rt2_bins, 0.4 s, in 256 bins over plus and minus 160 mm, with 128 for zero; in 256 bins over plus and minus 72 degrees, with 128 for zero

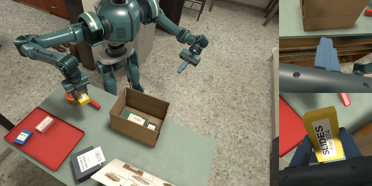R 306 -446 218, 1 1 -100, 2 100 1, 48. L 507 68 247, 10 -84 -54, -99 -12 0, 0. Base. Camera 858 -570 893, -45 43 -79, 64 77 6

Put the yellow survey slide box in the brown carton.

0 187 195 148 127 128 152 167 128 128 128 128 128 128 255 128 128 128
